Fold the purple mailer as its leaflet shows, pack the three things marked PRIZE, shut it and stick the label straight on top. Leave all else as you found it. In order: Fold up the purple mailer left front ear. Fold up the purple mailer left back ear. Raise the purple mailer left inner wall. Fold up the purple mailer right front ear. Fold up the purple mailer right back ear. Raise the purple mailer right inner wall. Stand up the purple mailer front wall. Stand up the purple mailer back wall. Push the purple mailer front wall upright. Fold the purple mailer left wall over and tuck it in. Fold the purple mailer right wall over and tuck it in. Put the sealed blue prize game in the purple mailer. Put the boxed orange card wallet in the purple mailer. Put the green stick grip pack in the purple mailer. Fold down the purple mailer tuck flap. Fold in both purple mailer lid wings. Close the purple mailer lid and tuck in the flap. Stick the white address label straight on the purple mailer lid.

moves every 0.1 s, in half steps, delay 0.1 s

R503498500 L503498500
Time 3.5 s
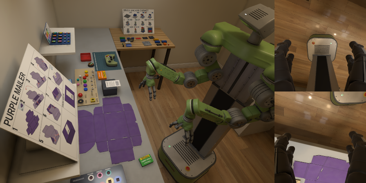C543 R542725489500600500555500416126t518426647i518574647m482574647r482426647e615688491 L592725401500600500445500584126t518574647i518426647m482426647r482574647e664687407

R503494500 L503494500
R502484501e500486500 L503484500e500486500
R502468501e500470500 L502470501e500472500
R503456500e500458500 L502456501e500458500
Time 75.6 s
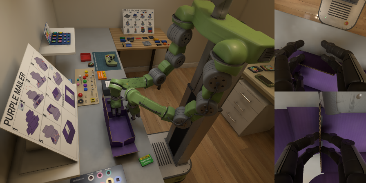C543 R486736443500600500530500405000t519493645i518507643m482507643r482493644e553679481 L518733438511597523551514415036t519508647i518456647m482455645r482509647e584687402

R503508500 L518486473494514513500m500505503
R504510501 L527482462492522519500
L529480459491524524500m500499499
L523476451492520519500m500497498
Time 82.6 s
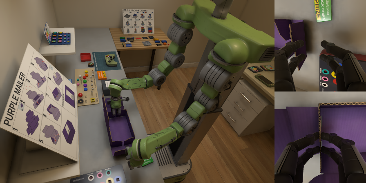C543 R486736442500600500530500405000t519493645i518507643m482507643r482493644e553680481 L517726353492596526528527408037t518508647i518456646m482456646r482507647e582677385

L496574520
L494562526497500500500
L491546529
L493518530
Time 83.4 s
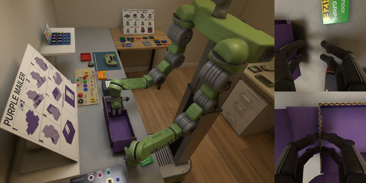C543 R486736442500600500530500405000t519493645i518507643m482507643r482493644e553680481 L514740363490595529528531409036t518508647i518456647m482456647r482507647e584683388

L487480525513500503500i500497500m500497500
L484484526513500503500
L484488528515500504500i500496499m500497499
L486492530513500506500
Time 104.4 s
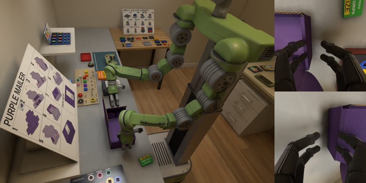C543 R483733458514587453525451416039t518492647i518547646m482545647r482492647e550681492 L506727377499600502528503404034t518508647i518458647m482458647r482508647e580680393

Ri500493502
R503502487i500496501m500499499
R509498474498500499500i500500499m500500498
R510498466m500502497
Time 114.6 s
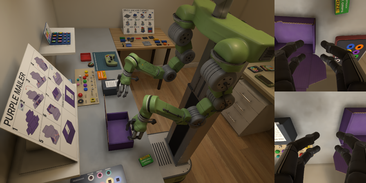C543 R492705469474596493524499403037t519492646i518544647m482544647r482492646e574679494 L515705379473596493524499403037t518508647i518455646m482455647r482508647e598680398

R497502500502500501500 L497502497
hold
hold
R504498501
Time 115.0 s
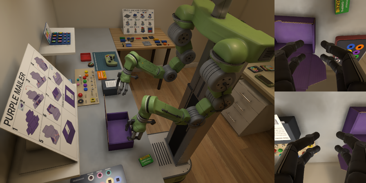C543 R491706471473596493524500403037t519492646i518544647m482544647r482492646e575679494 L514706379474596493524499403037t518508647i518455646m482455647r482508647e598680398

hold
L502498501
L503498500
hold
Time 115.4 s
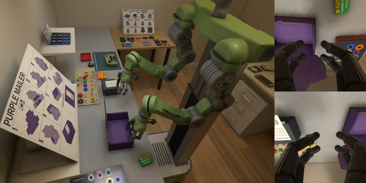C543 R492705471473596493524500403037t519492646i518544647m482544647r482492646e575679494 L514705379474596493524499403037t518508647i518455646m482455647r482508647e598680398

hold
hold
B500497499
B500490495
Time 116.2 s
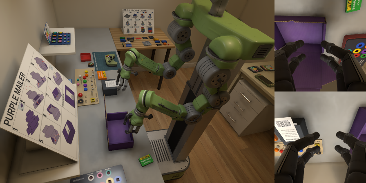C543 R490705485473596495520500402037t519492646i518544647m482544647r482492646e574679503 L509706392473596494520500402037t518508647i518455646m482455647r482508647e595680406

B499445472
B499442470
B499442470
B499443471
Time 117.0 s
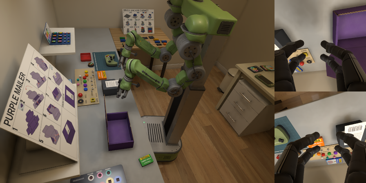C543 R489706553472596498504499400037t519492646i518544647m482544647r482492646e575679555 L493705458473596498503499400037t518508647i518455646m482455647r482508647e579680456

B500479489
B500490495
B504500496
L502500494502500501500 B514507490
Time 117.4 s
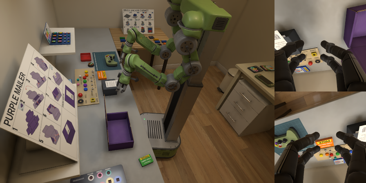C543 R490705564472596499501499400037t519492646i518544647m482544647r482492646e577679566 L491705469473596499500499400037t518508647i518455646m482455647r482508647e577680467

B526511480
L492504501 B537515472
B546518466
B551520463
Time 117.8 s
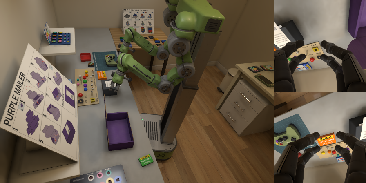C543 R482705564472596502494500400037t519492646i518544647m482544647r482492646e569679562 L476705470472596501494499400037t518508647i518455646m482455647r482508647e564680463

B553521461
B551521462
B546519465
B539516470
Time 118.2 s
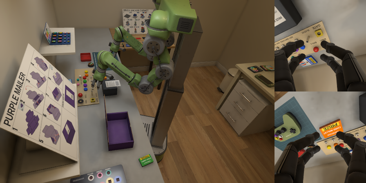C543 R464706569473596505482500402037t519492646i518544647m482544647r482492646e552679556 L447706475473596504482500402037t518508647i518455646m482455647r482508647e535680459

B529512478
B517507487
hold
hold
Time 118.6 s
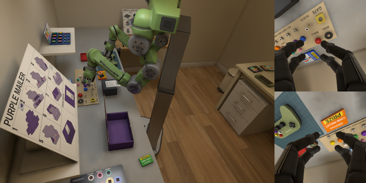C543 R456706572473596506477500403037t519492646i518544647m482544647r482492646e542679553 L434706479474596506476500403037t518508647i518455646m482455647r482508647e518680457

hold
hold
hold
hold
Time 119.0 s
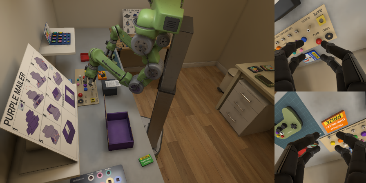C543 R458705572473596506477500403037t519492646i518544647m482544647r482492646e542679553 L436705480473596506476499403037t518508647i518455646m482455647r482508647e518680457

hold
hold
hold
hold
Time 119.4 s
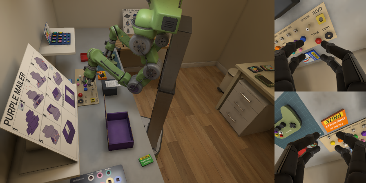C543 R457705572473596506477500403037t519492646i518544647m482544647r482492646e541679553 L435706480473596506476499403037t518508647i518455646m482455647r482508647e518680457

Lt500508502i500495500m500495500r500508502
Lt500535505i500478499m500478499r500536506
Lt500562499i500458492m500459492r500569497
Lt500577480i500453484m500455485r500573487
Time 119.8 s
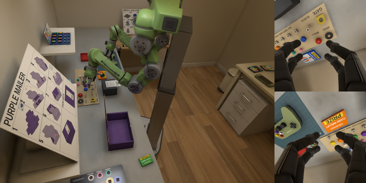C543 R457705572473596506477500403037t519492646i518544647m482544647r482492646e541679553 L435705480473596506476499403073t518531652i518442647m482442647r482529652e518680457

Li500464483m500464483r500561476
Lt500530481i500481488r500534480
Lm500491493
hold
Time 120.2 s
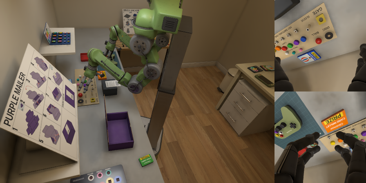C543 R457705572473596506477500403037t519492646i518544647m482544647r482492646e541679553 L435705480473596506476499403126t518592635i518399630m482400630r482599631e518680457

Lt500507494
Rt500499501i500501500m500501500r500498501 Lt500502498
Rt500487504i500506501m500506501r500487504
Rt500468506i500516502m500516502r500464506
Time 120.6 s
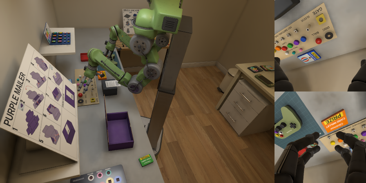C543 R457705572473596506477500403038t519491647i518545647m482545647r482491647e541679553 L435705480473596506476499403126t518601627i518398629m482400630r482602629e518680457

Rt500446501i500524500m500524500r500446501
Rt500451496i500523498m500523498r500448496
hold
Rt500485496
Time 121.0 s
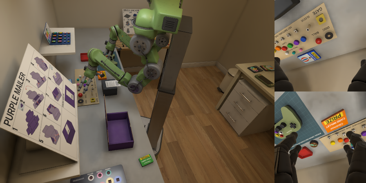C543 R457705572473596506477500403120t519434649i518570647m482570647r482435650e541679553 L435705480473596506476499403126t518601627i518398629m482400630r482602629e518680457

hold
Rm500501500r500498499
Rt500500499 Lt500499500m500501500r500499500
R498508493500492497500t500501500 L485508518499492504500t500498501i500503502r500497502
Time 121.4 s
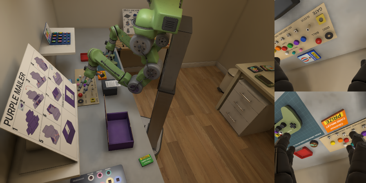C543 R457705572473596506477500403126t519425647i518574647m482574646r482427647e541679553 L435705480473596506476499403126t518601627i518398629m482400630r482602629e518680457

R491522479501478496500 L460520547497480510500t500494504i500509507m500509507r500491507
R488532471500468494500 L443526567496472515500t500498502i500502502m500501501r500497502
R488534471500466494500 L437528572497470516500t500497502i500505503m500507504r500494504
R488534471501466493500 L437528572497470516500t500489507i500517510m500518509r500482510
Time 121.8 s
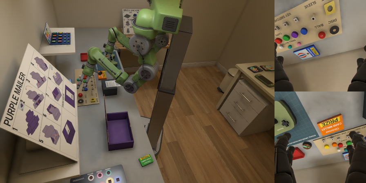C543 R455711567476597502494501400126t519426647i518574647m482574646r482426647e540680554 L425710490465594498493495400126t518597630i518403633m482406634r482595634e512682460

R488532471501466493500 L439528572496470517500t500498502i500498499m500499499r500500499
R489532470500468494500 L441528573497470519500t500502499i500496497m500492495r500506496
R489532470500468494500 L439528572497470519500i500493494
R492522478498476496500 L439528572497470519500
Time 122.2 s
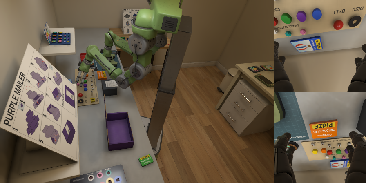C543 R452718561481598497520501402126t519426647i518574647m482574646r482426647e537680554 L411717506456589486517493402126t518595632i518405634m482407635r482594634e500683470

R498508490498488499500 L439528572499470517500
L456518552500480513500
L484506523499492507500
hold
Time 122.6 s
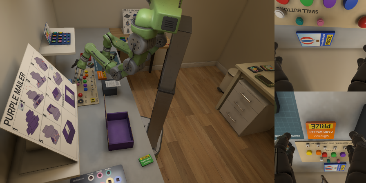C543 R451721559483598495528500404126t519426647i518574647m482574646r482426647e535680554 L400722518451584475535493407126t518596631i518405633m482404633r482596633e489678483

hold
hold
hold
L498500499
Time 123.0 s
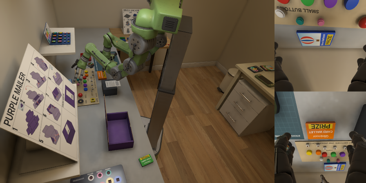C543 R451720559483598495528500404126t519426647i518574647m482574646r482426647e535680554 L400722518450583475535493407126t518596631i518405633m482404633r482596633e489678483

R498500499 L497500497
hold
L501500498
R501498498
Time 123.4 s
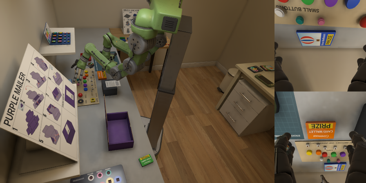C543 R451721559483598495528500404126t519426647i518574647m482574646r482426647e535681554 L399722518451583475535493407126t518596631i518405633m482404633r482596633e489678483

hold
R498504499 L497502497501500498500
R493534496 L475526495503500500500
R485564493 L452552491504502498500
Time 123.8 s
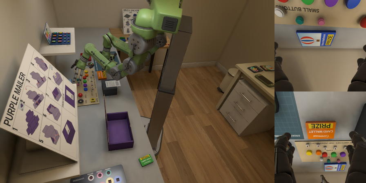C543 R450722559483598495528500404126t519426647i518574647m482574646r482426647e535681554 L398723518451584476535494407126t518596631i518405633m482404633r482596633e488678483

R482576490500502500500 L441562487505504497500
R484572491 L435560484509504495500
R492554494 L433554477512504492500
R498536496 L433546475512504489500
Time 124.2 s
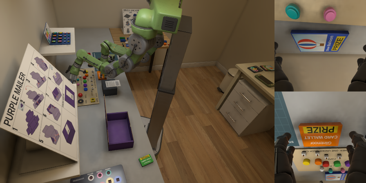C543 R446738557484599495527499404126t519426647i518574647m482574646r482426647e533684554 L385737515454587481533497406126t518596631i518405633m482404633r482596633e480675485

R500528497 L444538479509502489500
R500526497 L460532485506500492500
R501516498 L482518490
L495504496
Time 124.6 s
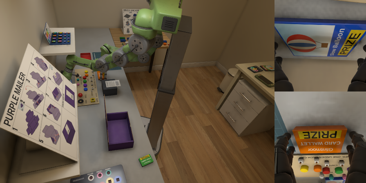C543 R446744557483598495527500404126t519426647i518574647m482574646r482426647e533685554 L374745512460591486532499405126t518596631i518405633m482404633r482596633e465665486

hold
hold
hold
hold
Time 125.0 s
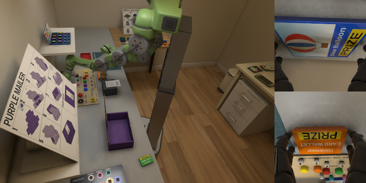C543 R446744557483598495527500404126t519426647i518574647m482574646r482426647e533685554 L374745512460590486532500405126t518596631i518405633m482404633r482596633e464664486

L504496498
hold
hold
hold
hold
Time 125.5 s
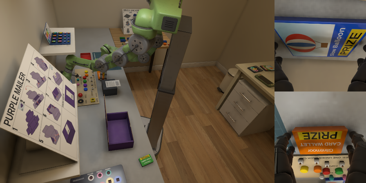C543 R446744557483598495527500404126t519426647i518574647m482574646r482426647e533685554 L374745512460590486532500405126t518596631i518405633m482404633r482596633e464665486

Rt500506500i500494500m500494500r500506500 Lt500494505i500506504m500506503r500495502
Rt500512500i500489500m500489500r500511500 Lt500488509i500512508m500511507r500490506
Rt500512500i500488500m500488500r500511500 Lt500487509i500512508m500512508r500489507
Rt500509500i500489500m500489500r500511500 Lt500489508i500511507m500512508r500489508
Rt500506500i500496500m500491500r500509500 Lt500491506i500505503m500510507r500488508
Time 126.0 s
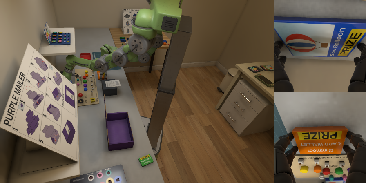C543 R446744557483598495527500404110t519437647i518563647m482564647r482436647e533685554 L374745512460590486532500405126t518586639i518414639m482413638r482588638e464665486

Rt500497501i500496501m500497501r500503501 Lt500503498i500499500m500504503r500495503
Rt500503502i500486502m500487502r500512502 Lt500501499i500501500r500497501
Rt500510503i500477502m500478502r500521502 Lt500495502i500510505m500508503r500492503
Rt500514502i500476501m500476501r500526502 Lt500487506i500520508m500518506r500482506
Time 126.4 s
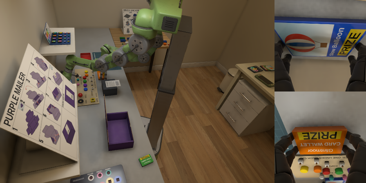C543 R446744557483598495527500404107t519437648i518560647m482560647r482438647e533685554 L374745512460590486532500405126t518584641i518416641m482421644r482579644e464665486

Lt500483507i500525509m500524507r500476507
Rm500478501 Lm500517504
Li500524507m500510502r500486503
Lt500486505i500521507m500508502r500488503
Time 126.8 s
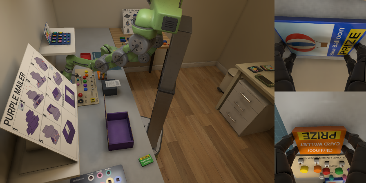C543 R446744557483598495527500404103t519439648i518558647m482558647r482439647e533685554 L374745512460590486532500405126t518582642i518419643m482431648r482569647e464665486

Lt500490504i500515506m500502501r500495502
Lt500493502i500511504m500498499r500499500
Lt500495502i500508503m500494498r500503499
Lt500496502i500506503m500492497r500506498
Lt501497501i500505502m500492497r500507497
R503490500 L503496497t501497501i500503502r500506498
